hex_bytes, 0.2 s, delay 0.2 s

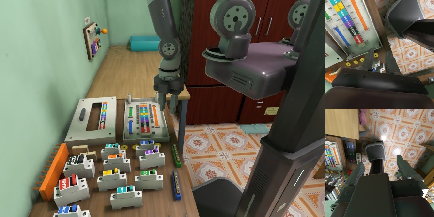R 337 131 1030, 0 100 0, 89 0 46, 94. L 27 362 602, 1 100 0, 90 -1 -43, 34. Base. Camera 502, 1 52 86, 100 -2 0

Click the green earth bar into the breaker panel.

8008008008008008000006FC8C989A808826651A47800800800
